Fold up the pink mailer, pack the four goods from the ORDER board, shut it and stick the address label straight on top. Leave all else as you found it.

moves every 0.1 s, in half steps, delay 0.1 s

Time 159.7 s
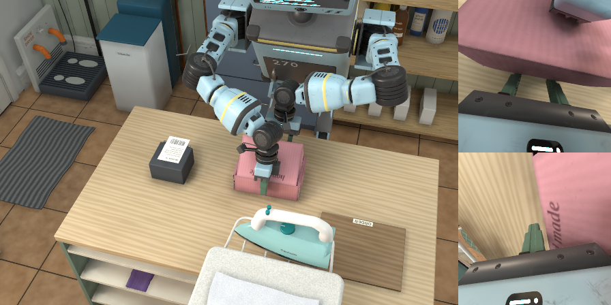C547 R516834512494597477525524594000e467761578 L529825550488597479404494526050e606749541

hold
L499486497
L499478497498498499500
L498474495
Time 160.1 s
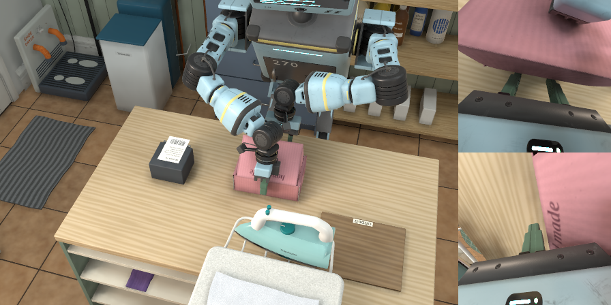C547 R516833512494597477525523594000e467760578 L529823550489597479404495526050e606748541

L498476495
R500516504 L496482494
R502520505 L495488491
R500524504 L495492491
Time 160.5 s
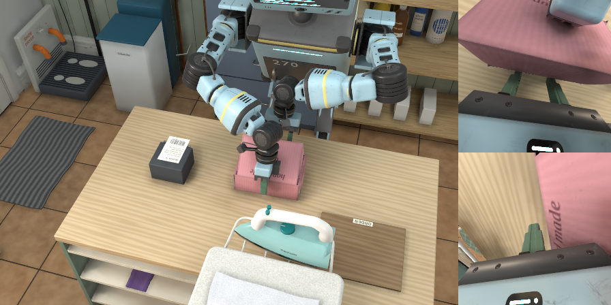C547 R516833512494597478525523594000e467760578 L529821550490597479404495526050e606747541

R499530502 L497494492
R498532499
R497534497 L497496492
R497524492 L497498497497500501500e498486504
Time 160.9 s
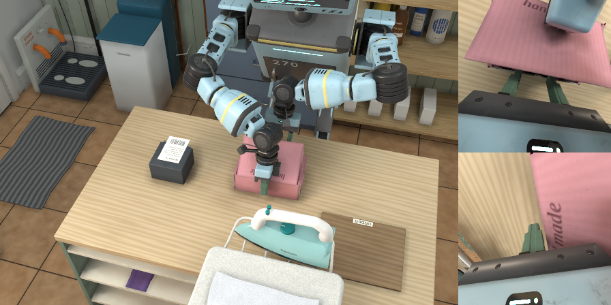C547 R517836513494598479525522594000e467762578 L529821550489597479403495525050e607747541

R499514493 L498500499495500502500e497490503
hold
R499510497
hold
